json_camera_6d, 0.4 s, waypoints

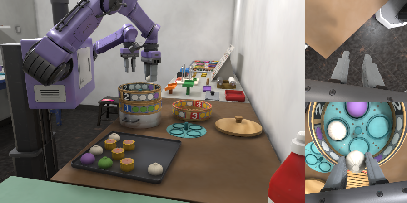R -9 -108 1156, 0 97 26, -53 -22 82, 38. L -129 -182 1447, 0 96 26, -92 11 -39, 29. Base. Camera 1303, 0 -96 -27
{"right": {"position": [-0.009, -0.108, 1.156], "rotation": [-0.851, 0.132, -0.509, -0.526, -0.218, 0.822], "gripper": 0.038}, "left": {"position": [-0.129, -0.182, 1.447], "rotation": [0.402, 0.242, -0.883, -0.916, 0.106, -0.388], "gripper": 0.029}, "base": [0.000, 0.000, 0.000]}

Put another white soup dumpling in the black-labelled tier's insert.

{"right": {"position": [-0.008, -0.108, 1.164], "rotation": [-0.850, 0.138, -0.508, -0.526, -0.224, 0.820], "gripper": 0.037}, "left": {"position": [-0.129, -0.182, 1.446], "rotation": [0.402, 0.242, -0.883, -0.916, 0.106, -0.388], "gripper": 0.029}, "base": [0.000, 0.000, 0.000]}
